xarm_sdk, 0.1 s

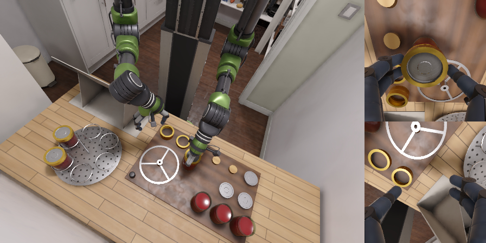R 349 -12 190, 0 0 -100, 53 -85 0, 77, tips 0 -48 146, 12 47 146, -12 47 147. L 394 194 112, 1 0 -100, 97 -26 1, 65, tips 0 41 145, 12 -41 147, -12 -41 146. Base. Camera 703 122 800, -56 -2 -83, -26 95 15
right.set_servo_cartesian([349.1, -12.2, 190.3, -179.8, 0.0, 31.9])
right.set_gripper_position(521)
right.move_thumb(0.0, -47.8, 145.6)
right.move_index(11.5, 46.5, 146.4)
right.move_middle(-11.5, 46.6, 146.6)
left.set_servo_cartesian([394.5, 193.5, 112.4, 179.6, 0.0, 75.2])
left.set_gripper_position(438)
left.move_thumb(0.0, 41.3, 144.8)
left.move_index(11.5, -41.0, 146.5)
left.move_middle(-11.5, -40.6, 146.4)
base.move(0.0, 0.0, 0.0)

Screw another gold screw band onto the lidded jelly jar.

right.set_servo_cartesian([349.0, -12.4, 190.2, -179.8, 0.0, 31.9])
right.move_thumb(0.0, -48.2, 145.1)
right.move_index(11.5, 46.9, 146.3)
right.move_middle(-11.5, 46.3, 146.6)
left.set_servo_cartesian([392.3, 193.0, 109.8, 180.1, -0.3, 53.2])
left.set_gripper_position(339)
left.move_thumb(0.0, 28.6, 143.3)
left.move_index(11.5, -30.9, 145.6)
left.move_middle(-11.5, -30.1, 145.4)
base.move(0.1, 0.0, 0.0)
